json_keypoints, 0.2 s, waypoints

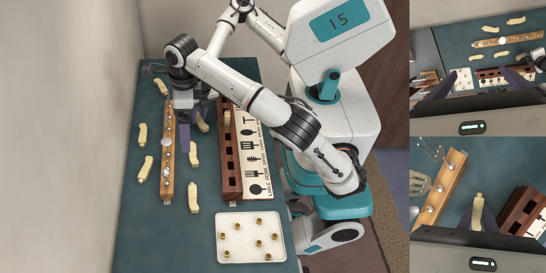R 429 -233 31, 7 -16 -99, -93 -37 0, 29. L 467 104 339, 0 0 -100, 0 -100 0, 128. Base. Camera 438 804 1106, -2 -66 -75, -100 3 0
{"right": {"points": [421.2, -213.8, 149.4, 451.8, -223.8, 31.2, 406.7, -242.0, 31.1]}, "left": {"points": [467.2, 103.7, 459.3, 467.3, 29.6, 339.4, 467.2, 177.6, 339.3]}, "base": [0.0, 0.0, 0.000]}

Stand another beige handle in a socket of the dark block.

{"right": {"points": [419.4, -219.8, 137.4, 443.8, -234.5, 19.2, 406.6, -244.8, 19.1]}, "left": {"points": [467.4, 103.6, 459.3, 467.5, 29.5, 339.3, 467.3, 177.5, 339.2]}}
